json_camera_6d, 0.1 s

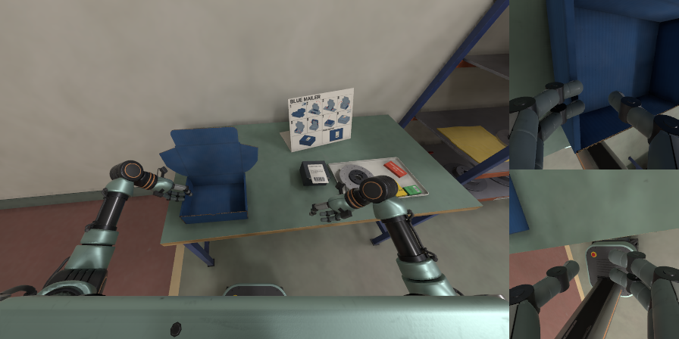R 241 171 641, -42 51 75, 90 32 28, 32, tips 0 -25 145, 12 24 147, -12 24 146. L -297 111 724, 49 43 76, 87 -32 -37, 26, tips 0 24 145, 12 -20 145, -12 -17 144. Base. Head 0 52. Camera 1545, 0 -62 -78
{"right": {"position": [0.241, 0.171, 0.641], "rotation": [0.097, -0.800, 0.592, 0.904, 0.320, 0.283], "gripper": 0.032, "thumb": [0.000, -0.025, 0.145], "index": [0.012, 0.024, 0.147], "middle": [-0.012, 0.024, 0.146]}, "left": {"position": [-0.297, 0.111, 0.724], "rotation": [-0.084, -0.843, 0.532, 0.870, -0.322, -0.373], "gripper": 0.026, "thumb": [0.000, 0.024, 0.145], "index": [0.012, -0.020, 0.145], "middle": [-0.012, -0.017, 0.144]}, "base": [0.000, 0.000, 0.000], "head": [0.000, 0.900]}

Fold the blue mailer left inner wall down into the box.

{"right": {"position": [0.241, 0.171, 0.641], "rotation": [0.097, -0.799, 0.593, 0.904, 0.321, 0.284], "gripper": 0.032, "thumb": [0.000, -0.025, 0.145], "index": [0.012, 0.024, 0.147], "middle": [-0.012, 0.024, 0.146]}, "left": {"position": [-0.296, 0.115, 0.728], "rotation": [-0.086, -0.842, 0.532, 0.865, -0.328, -0.380], "gripper": 0.033, "thumb": [0.000, 0.024, 0.145], "index": [0.012, -0.025, 0.147], "middle": [-0.012, -0.028, 0.148]}, "base": [0.000, 0.000, 0.000], "head": [-0.002, 0.899]}
